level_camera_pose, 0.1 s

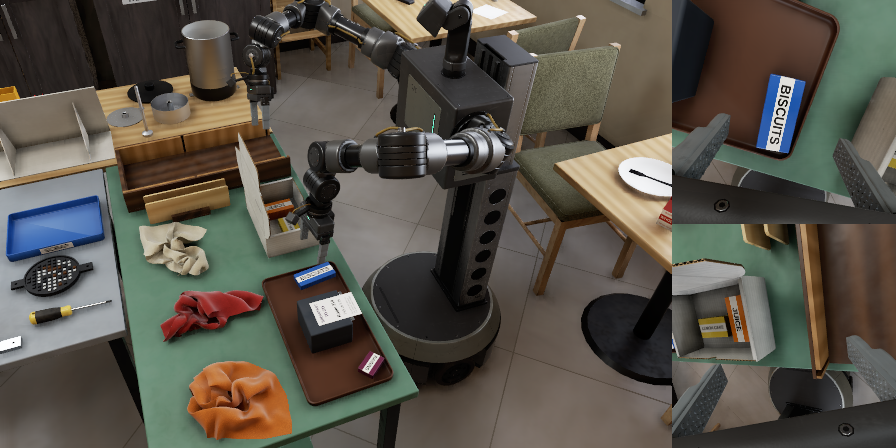R -241 984 1583, 2 90 -43, -41 40 82, 110. L -62 1076 1109, -13 99 -6, -46 0 89, 95. Base. Camera 1202, 0 67 75, 100 0 0
R440746646502590457459540582110 L485769527487599494454500589095 B500500500

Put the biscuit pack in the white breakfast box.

L489769529487599494453500588076
